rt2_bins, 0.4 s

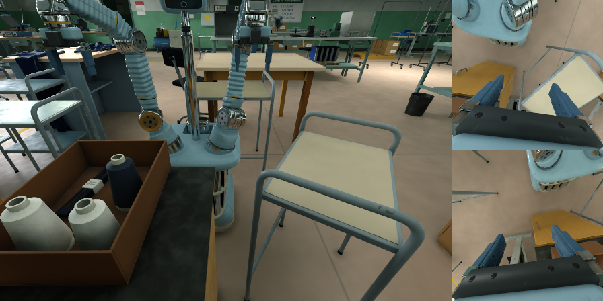R 325 -311 225, 0 0 -100, 0 100 0, 94. L 269 270 227, 0 0 -100, 0 100 0, 94. Camera 1024 185 359, -85 -1 -53, -1 100 0

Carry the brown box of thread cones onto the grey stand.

0 133 130 126 128 123 128 27 136 121 127 128 126 128 30
